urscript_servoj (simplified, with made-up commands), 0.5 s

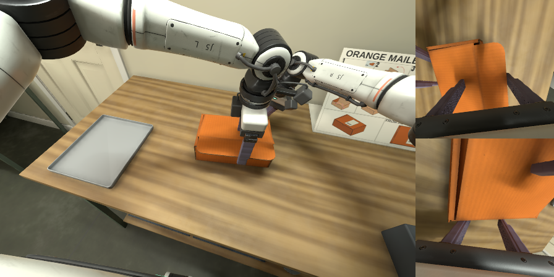R joints 88 15 -103 45 -61 61 19, 651 -59 855, 12 43 -90, -9 90 42, 69. L joints 110 2 -111 83 -73 72 -12, 471 -39 921, 11 1 -99, -99 -3 -11, 103. Torso joints 331. Base. Head 9 49. Camera 147 12 1297, 65 10 -75, 15 -99 0
right: servoj([1.5387, 0.2553, -1.8043, 0.7919, -1.0619, 1.0627, 0.3399])
right: rq_move(117)
left: servoj([1.9199, 0.0301, -1.9390, 1.4423, -1.2748, 1.2652, -0.2175])
left: rq_move(49)
set_torso([0.331])
set_base([0.000, 0.000, 0.0000])
set_head([0.1488, 0.8507])

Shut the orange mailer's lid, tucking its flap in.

right: servoj([1.5330, 0.2471, -1.8024, 0.7799, -1.0566, 1.0752, 0.3282])
left: servoj([1.9380, 0.0164, -1.9946, 1.4539, -1.4182, 1.1777, -0.1474])
left: rq_move(58)
set_base([0.000, 0.000, 0.0002])
set_head([0.1475, 0.8498])
